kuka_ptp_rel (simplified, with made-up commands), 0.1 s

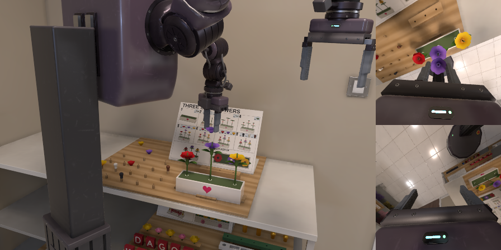R joints 27 138 -18 125 -76 43 111, 290 -440 537, 0 0 -100, 0 100 0, 110. L joints 98 13 -111 99 -70 4 -8, 425 7 290, 1 1 -100, -7 -100 -1, 39. Torso joints 914. Base. Camera -395 -692 622, 68 68 -29, 71 -70 3

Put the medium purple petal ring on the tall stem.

R: PTP_REL {A1 -0.08, A2 -0.02, A3 0.03, A4 -0.05, A5 0.01, A6 0.00, A7 0.00}
L: PTP_REL {A1 -0.58, A2 -0.25, A3 -0.56, A4 -1.35, A5 0.53, A6 -0.18, A7 -1.04}
L: GRIP(38.5)
